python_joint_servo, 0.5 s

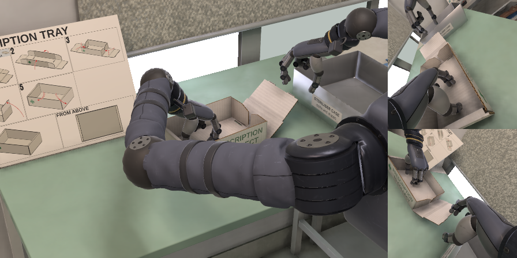R joints 89 56 -92 112 62 -50 38, 567 -171 124, 13 6 -99, 88 46 14, 52, tips 15 12 125, 23 79 125, 6 79 125, -10 40 66, -22 39 60. L joints 70 28 -74 66 103 -68 -60, 604 96 17, 0 0 -100, -3 100 0, 51, tips 15 -13 124, 24 -78 125, 6 -79 125, -10 -40 66, -21 -39 60. Torso joints 677. Base. Camera -473 782 882, 72 -44 -54, -53 -84 -1
right.servo_j([1.552, 0.985, -1.599, 1.957, 1.088, -0.866, 0.671])
right.gripper.move(0.052)
right.move_thumb(0.015, 0.012, 0.125)
right.move_index(0.023, 0.079, 0.125)
right.move_middle(0.006, 0.079, 0.125)
right.move_ring(-0.010, 0.040, 0.066)
right.move_little(-0.022, 0.039, 0.060)
left.servo_j([1.228, 0.495, -1.285, 1.152, 1.800, -1.184, -1.044])
left.gripper.move(0.051)
left.move_thumb(0.015, -0.013, 0.124)
left.move_index(0.024, -0.078, 0.125)
left.move_middle(0.006, -0.079, 0.125)
left.move_ring(-0.010, -0.040, 0.066)
left.move_little(-0.021, -0.039, 0.060)
torso.move(0.677)
base.move(0.000, 0.000, 0.000)

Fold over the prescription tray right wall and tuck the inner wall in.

right.servo_j([1.541, 1.006, -1.597, 1.942, 1.089, -0.840, 0.649])
right.gripper.move(0.039)
right.move_thumb(0.015, 0.020, 0.124)
right.move_index(0.023, 0.073, 0.124)
right.move_middle(0.006, 0.073, 0.124)
right.move_little(-0.021, 0.039, 0.060)
left.servo_j([1.213, 0.487, -1.288, 1.129, 1.802, -1.181, -1.065])
left.gripper.move(0.036)
left.move_thumb(0.014, -0.019, 0.124)
left.move_index(0.025, -0.081, 0.125)
left.move_ring(-0.010, -0.040, 0.067)
